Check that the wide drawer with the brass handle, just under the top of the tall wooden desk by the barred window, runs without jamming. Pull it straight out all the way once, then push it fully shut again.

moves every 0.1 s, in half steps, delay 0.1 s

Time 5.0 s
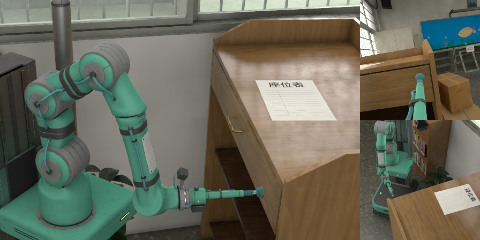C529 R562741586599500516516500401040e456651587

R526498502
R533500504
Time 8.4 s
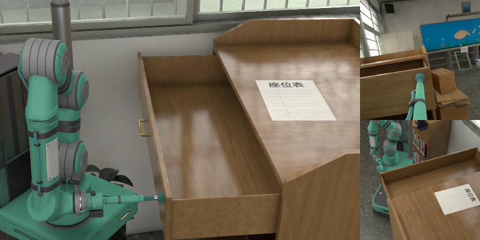C529 R493741576599500515515500401000e421647581

R450500488
R462500488
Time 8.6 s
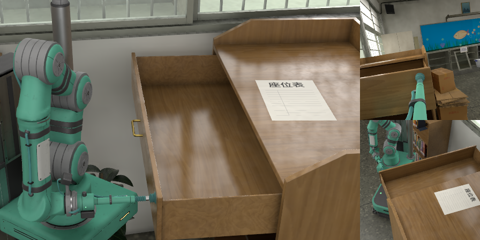C529 R487741575599500515515500401000e418647581

R476500491
hold
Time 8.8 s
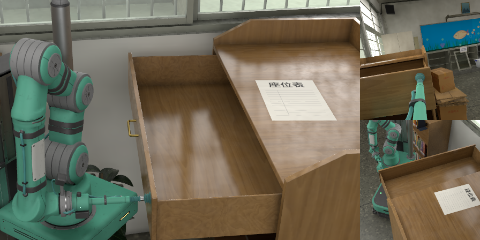C529 R485741575599500515515500401000e416647580

hold
R490500493
R486500492
R480500492
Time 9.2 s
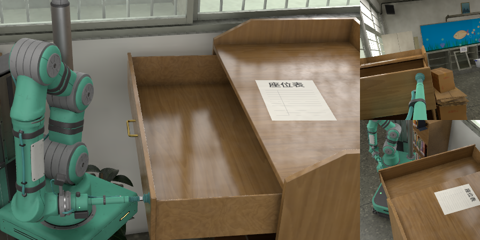C529 R485741575599500515515500401000e416647580

R479500490
R480500492
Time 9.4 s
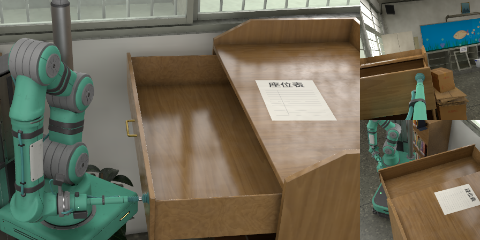C529 R484741575599500515515500401000e415647580

R480500492
R479500490
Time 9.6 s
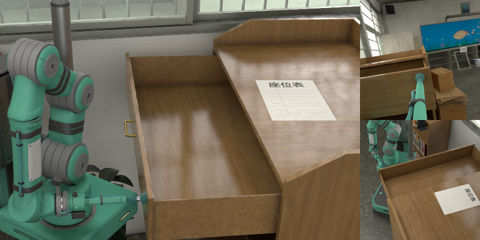C529 R482741574599500515515500401000e415647580

R501500499
R503500497
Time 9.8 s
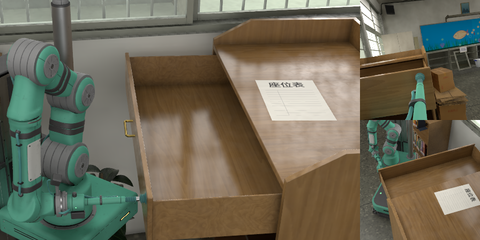C529 R482741574599500515515500401000e414647580

hold
hold
